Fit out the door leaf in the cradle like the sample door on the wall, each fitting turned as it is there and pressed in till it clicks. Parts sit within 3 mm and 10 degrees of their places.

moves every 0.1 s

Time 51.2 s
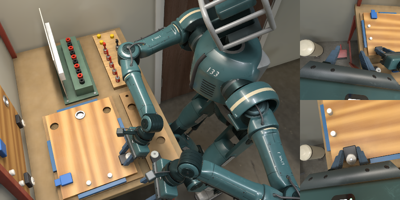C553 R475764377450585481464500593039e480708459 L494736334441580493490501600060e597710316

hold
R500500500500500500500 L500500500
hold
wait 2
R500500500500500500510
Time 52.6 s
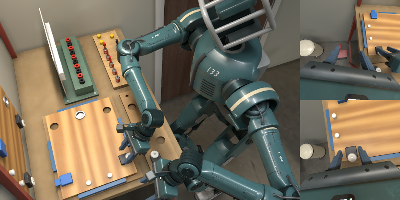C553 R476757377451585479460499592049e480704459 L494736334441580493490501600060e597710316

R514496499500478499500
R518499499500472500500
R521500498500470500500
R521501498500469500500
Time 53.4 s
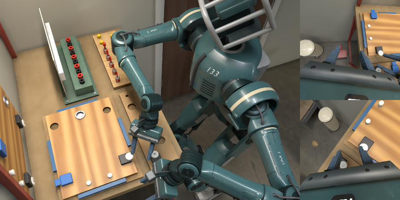C553 R493756376484585450405500531053e473706473 L494736334441580493490501600060e597710316

R523500501500468500500
R522500501500469500500
R522501502500469500500
R520501502500472499500
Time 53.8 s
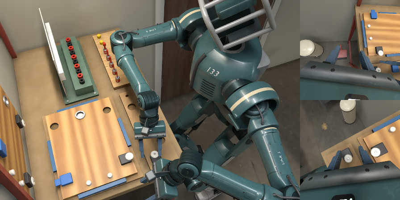C553 R503756376508585447401499485053e472708476 L494736334441580493490501600060e597710316

R515500501500479499500
R509500501500487500500
R504500501500494501500
hold
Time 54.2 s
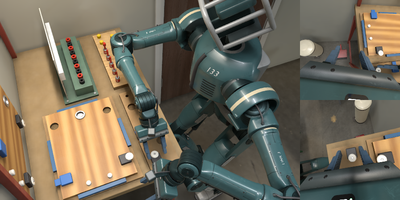C553 R507756377519585450407500464053e473710475 L494736334441580493490501600060e597710316

R500500500500500500500
hold
R500502500
R500507500
R500513500
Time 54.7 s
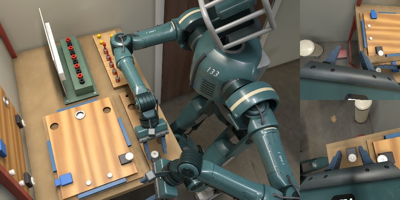C553 R507757377519585450407500464053e473711475 L494736334441580493490501600060e597710316

R500520500
R500524501
R500520501
R500512500500500500460
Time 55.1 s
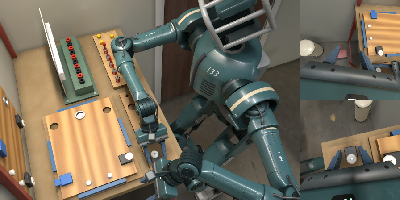C553 R507766377519585450407500464053e473716475 L494736334441580493490501600060e597710316

R500505500500500500460
R500501500500500500460
R500500500500500500460
hold
hold
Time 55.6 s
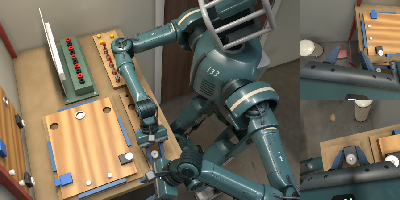C553 R507767377519585450407500464038e473716475 L494736334441580493490501600060e597710316

R500497500
R500490500
R499481500
R498472502500501500500
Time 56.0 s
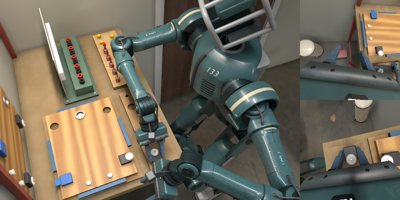C553 R507761377519585450407500464038e473714475 L494736334441580493490501600060e597710316

R494472506500505500500e496479508
R486482515500513500500e493481517
R479493524500520499500e493488526
R472498530500526500500e493494531
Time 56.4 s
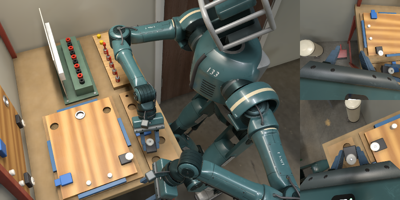C553 R500754385508584447401500486038e470707483 L494736334441580493490501600060e597711316

R469500534500528500500e495494532
R469500535500529500500
R469500536501530500500
R469500536501530500500
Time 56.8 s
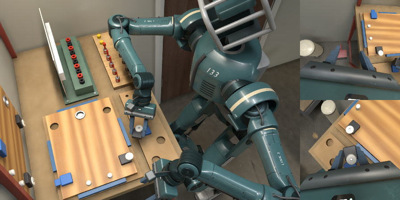C553 R487754400485585449404500529038e469705497 L494736334441580493490501600060e597711316

R469500537500529500500
R469500537500529500500
R469500537500530500500
R470500537501530500500
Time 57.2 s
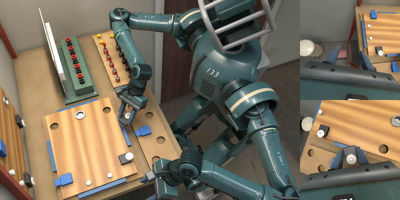C553 R473754416464585460426501567038e469705508 L494736334441580493490501600060e597711316

R470502538501529500500e503496518
R471505538500529500500
R474506534500526501500
R482506525501519500500
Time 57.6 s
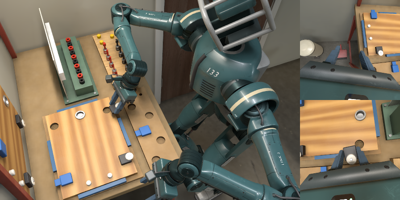C553 R462756431452585477458500591038e470705516 L494736334441580493490501600060e597711316

R489504515501511500500
R495502506500505500500
hold
hold
hold
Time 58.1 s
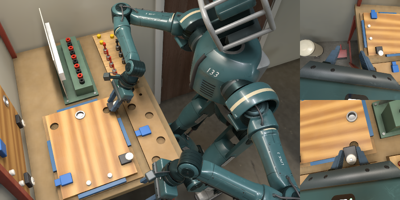C553 R460757434450585481464500593038e471706518 L494736334441580493490501600060e597711316

hold
R495502501
R489505502
R484507503
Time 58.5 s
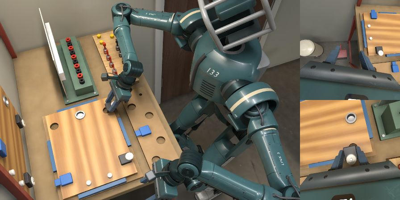C553 R457759434451585481464500593038e471706519 L494736334441580493490501600060e597711316

R483507503
R488506502
R495506500
R500507500
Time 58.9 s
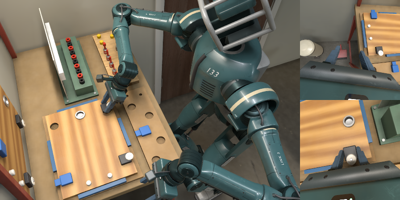C553 R452761435450585481464500593038e471708520 L494736334441580493490501600060e597711316

R501508500
R501507500
R500506500
hold
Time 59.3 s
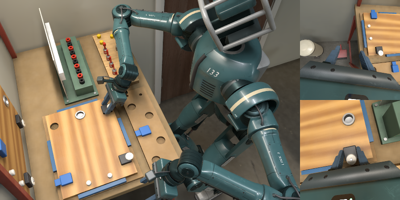C553 R453764435450584481464500593038e471709520 L495736334441580493490501600060e597711316

R500502500500500500500
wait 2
R501507501
R501511501501500498500
R502515502502500497500e500503498
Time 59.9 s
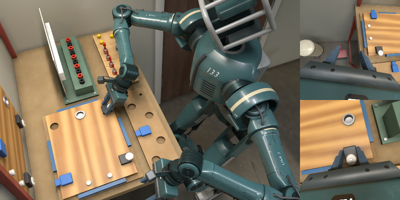C553 R453764435450584480464500593038e471710520 L495736335441580493490501600060e597711316

R502519503502500496500e500503497 Le501499500
R503523503502500496500
R503525504503500495500
R503525504
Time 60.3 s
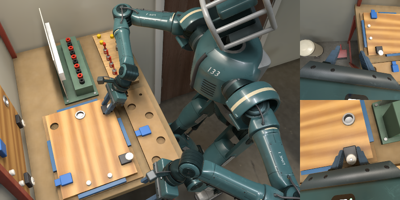C553 R453764435450584480464500593038e471709520 L495736334441580493490501600060e597711316

R503524503
R502517503502500496500
R502509502501500498500
R501503501501500499500
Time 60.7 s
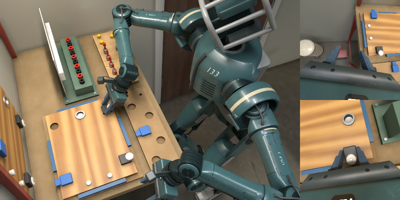C553 R453764435450584480464500593038e471709520 L495736334441580493490501600060e597711316

R501499500
R500498500500500500500
hold
hold
R500500500
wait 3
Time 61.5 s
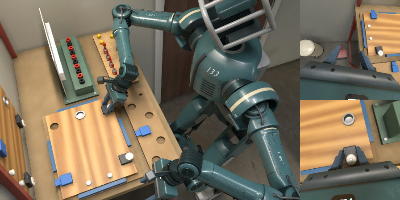C553 R453764435450584480464500593038e471709520 L494736334441580493490501600060e597711316

R500500500500500500510
hold
hold
hold
R500500500
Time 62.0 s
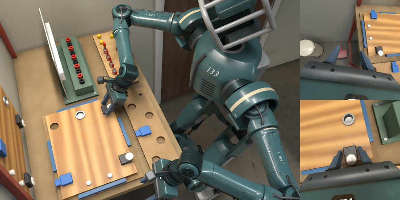C553 R453764435450584480464500593048e471709520 L494736334441580493490501600060e597711316

R500492500
R501481500
R505479498
R510484494500500500504
